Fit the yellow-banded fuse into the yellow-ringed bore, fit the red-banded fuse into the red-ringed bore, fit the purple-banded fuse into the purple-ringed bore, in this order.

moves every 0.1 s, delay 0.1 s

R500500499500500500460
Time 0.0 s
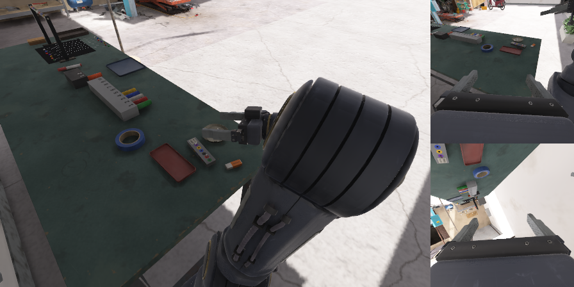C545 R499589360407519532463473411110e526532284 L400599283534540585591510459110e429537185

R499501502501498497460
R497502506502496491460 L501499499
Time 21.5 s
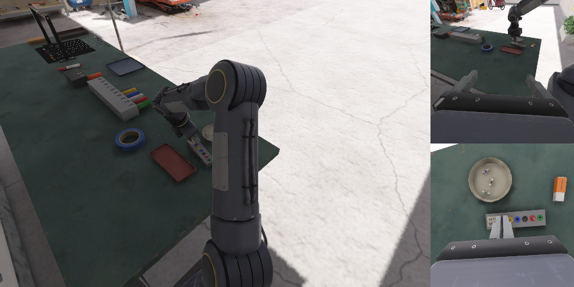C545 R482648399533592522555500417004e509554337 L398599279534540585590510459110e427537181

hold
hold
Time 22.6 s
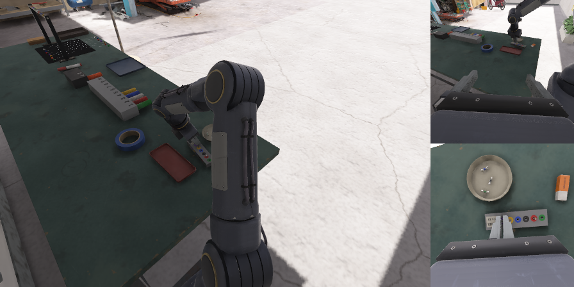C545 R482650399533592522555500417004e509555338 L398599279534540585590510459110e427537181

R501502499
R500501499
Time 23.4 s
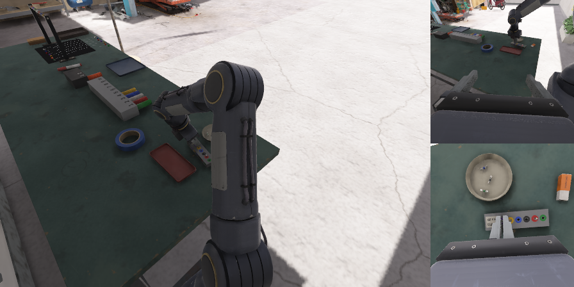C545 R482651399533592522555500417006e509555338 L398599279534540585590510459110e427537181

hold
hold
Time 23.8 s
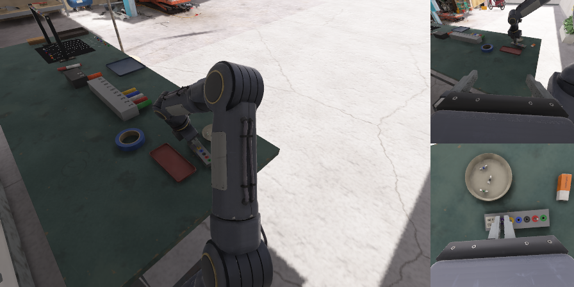C545 R482651399533592522555500417008e509555338 L398599279534540585590510459110e427537181

R500488500
R500484500
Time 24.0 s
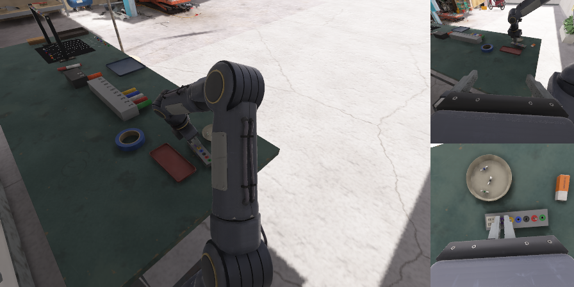C545 R482649399533592522555500417008e509555338 L398599279534540585590510459110e427537181

R501477497500500500532
R503470491
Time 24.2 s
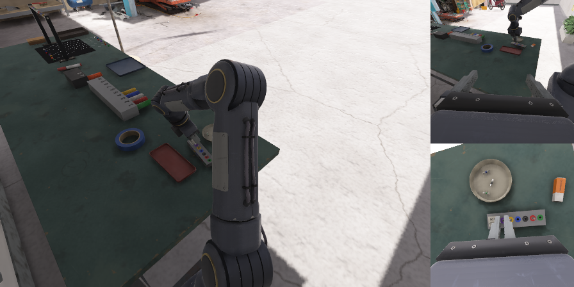C545 R482645399533592522555500417008e509554337 L398599279534540585590510459110e427537181

R504465486
R505465481
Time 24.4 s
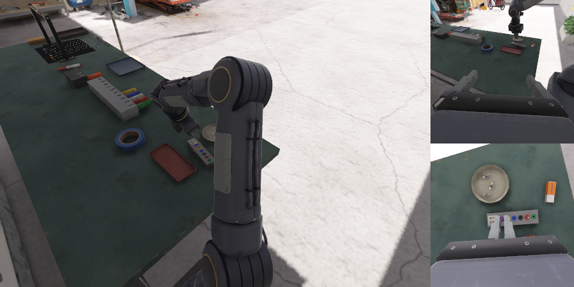C545 R483638397533592522555500417008e511551333 L398599279534540585590510459110e427537181

R505471479
R505479481
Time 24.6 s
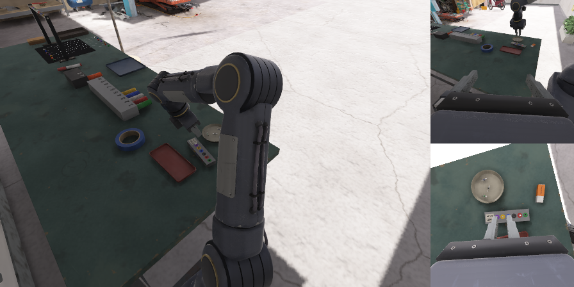C545 R484631393533592522555500417026e513547328 L398599279534540585590510459110e427537181

R504487485
R503493490
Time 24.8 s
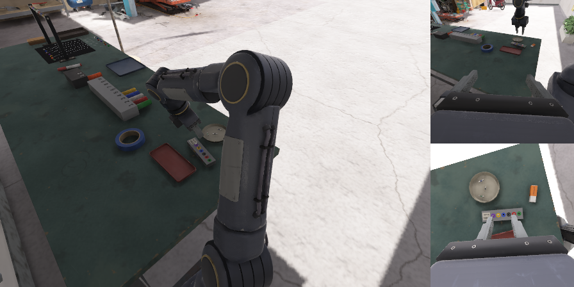C545 R486627393533592522556500417040e517544329 L400599282534540585591510459110e430537185

R502496494
hold
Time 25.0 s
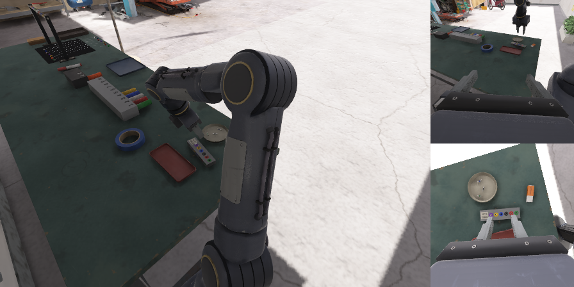C545 R486626392533592522556500417040e518543327 L400599283534540585591510459110e430537185

hold
hold
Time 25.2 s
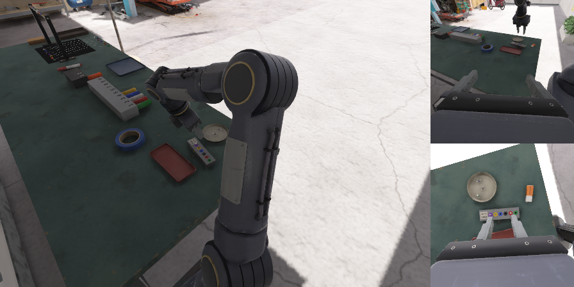C545 R487625391533592522556500417040e518543326 L400599283534540585591510459110e430537185

hold
hold
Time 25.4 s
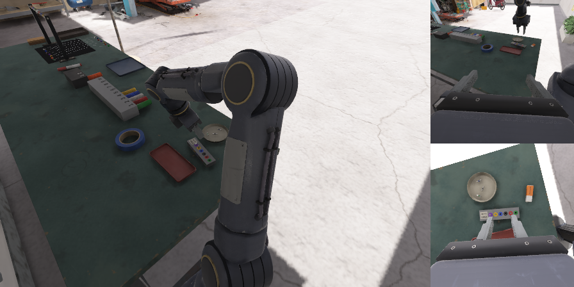C545 R485626387533592522555500417040e517543322 L398599279534540585590510459110e427537181

hold
hold
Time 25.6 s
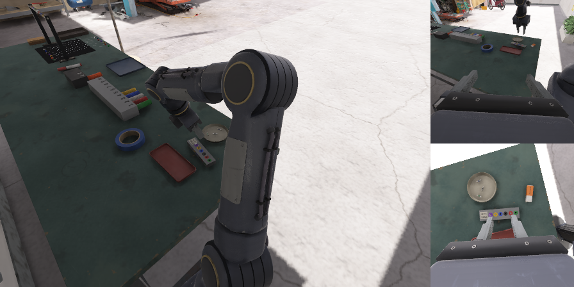C545 R485626387533592522555500417040e517543322 L398599279534540585590510459110e427537181

hold
hold
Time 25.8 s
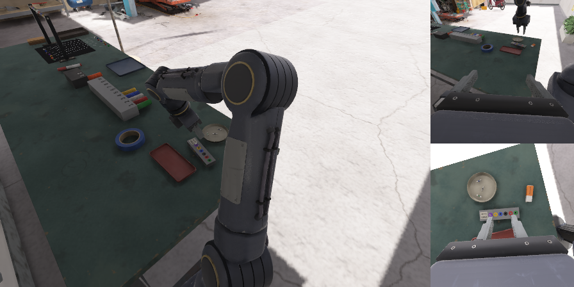C545 R485626387533592522555500417040e517543322 L398599279534540585590510459110e427537181

done
